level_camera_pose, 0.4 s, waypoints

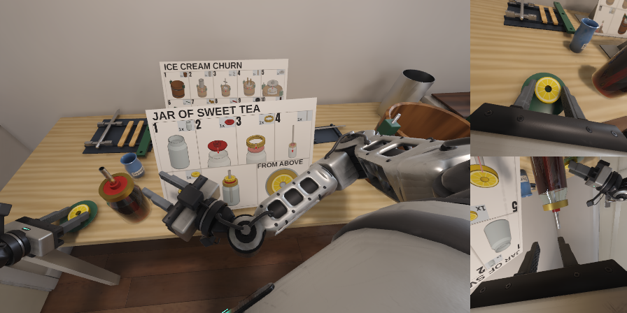R -162 343 217, -87 -1 50, -50 0 -87, 36. L -446 511 228, 20 58 79, 97 0 -24, 49. Base. Head -29 49. Camera 536, 0 76 65, 100 0 0
R460586304413499550450500413036 L389628307520558579597500476049 B500500500 E500500

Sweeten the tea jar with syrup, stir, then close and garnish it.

L394615306522558579596500473047
